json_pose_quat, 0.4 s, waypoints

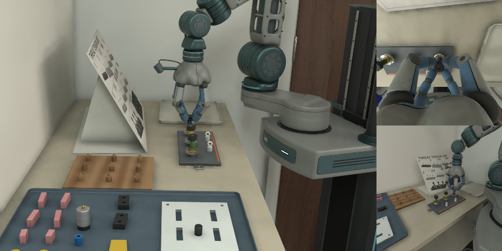R 375 -119 77, 1 1 -100, -89 -45 -1, 25, tips 0 -22 157, 22 0 158, 0 22 157, -22 0 157. Base. Camera 873 1170 504, -34 -89 -32, -94 34 4
{"arm": {"position": [0.375, -0.119, 0.077], "rotation": [0.004, -0.852, 0.523, -0.001], "gripper": 0.025, "thumb": [0.000, -0.022, 0.157], "index": [0.022, 0.000, 0.158], "middle": [0.000, 0.022, 0.157], "ring": [-0.022, 0.000, 0.157]}, "base": [0.000, 0.000, 0.000]}

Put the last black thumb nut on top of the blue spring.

{"arm": {"position": [0.374, -0.119, 0.076], "rotation": [0.003, -0.981, 0.194, 0.001], "gripper": 0.035, "thumb": [0.000, -0.028, 0.157], "index": [0.026, 0.000, 0.158], "middle": [0.000, 0.027, 0.157], "ring": [-0.027, 0.000, 0.157]}}
